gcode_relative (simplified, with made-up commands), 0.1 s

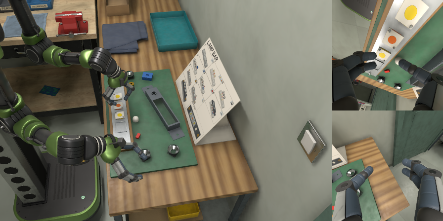R 476 -457 221, 74 -33 -58, -39 -92 3, 64, tips 0 -41 146, 12 40 147, -12 40 147. L 433 -38 98, -4 -27 -96, 91 39 -14, 43, tips 0 31 129, 12 -30 130, -12 -30 130. Base. Camera 446 -962 1058, 14 65 -74, 98 -18 3

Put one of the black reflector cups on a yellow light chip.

T1 G91 G1 X11.5 Y12.9 Z-0.2 A-0.3 B0.4 C4.8 S64.1
T2 G91 G1 X2.8 Y11.5 Z0.3 A-4.6 B3.4 C7.4 S43.6
